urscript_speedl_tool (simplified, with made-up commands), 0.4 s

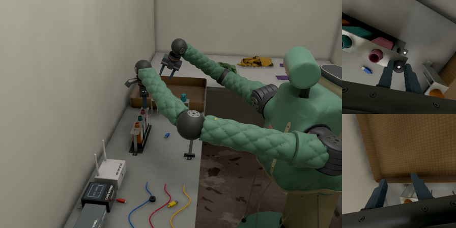R -28 743 1754, -36 91 22, 92 39 -9, 52. L -137 812 1509, 0 100 0, -7 0 100, 24. Camera 948, 0 50 87, 100 0 0

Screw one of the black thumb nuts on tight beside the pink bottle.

right: speedl(in_tool([0.000, 0.000, 0.000, 0.00, 0.00, 0.00]), a=5)
right: rq_move(135)
left: speedl(in_tool([0.000, 0.000, 0.000, 0.00, 0.00, 1.21]), a=5)
left: rq_move(172)
